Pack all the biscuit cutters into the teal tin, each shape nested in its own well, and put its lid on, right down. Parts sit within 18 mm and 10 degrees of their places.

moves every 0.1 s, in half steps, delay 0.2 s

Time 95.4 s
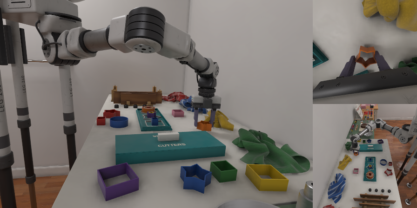C512 R552560431501600499600499495054e492479368

R430448552500514500500
R418472561500514502500
R415488563500516502500
R413498563500516502500
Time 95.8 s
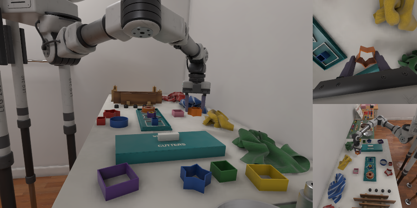C512 R541547439501600499599498486054e490470367

R413500563500516500500
R413500563500516500500
R415500563502516500500
R415502563502514502500
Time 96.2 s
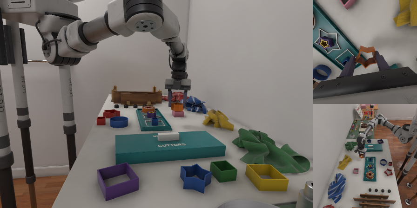C512 R525546450501600499597499476054e491465370

R415504563500514502500
R415512563500516500500
R420522558500516500500
R441532543500512500500
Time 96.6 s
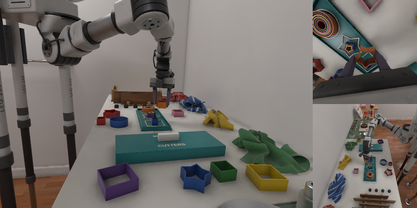C512 R506546465501600499594499465054e494463378

R464536525500510502500
R485526511
hold
hold
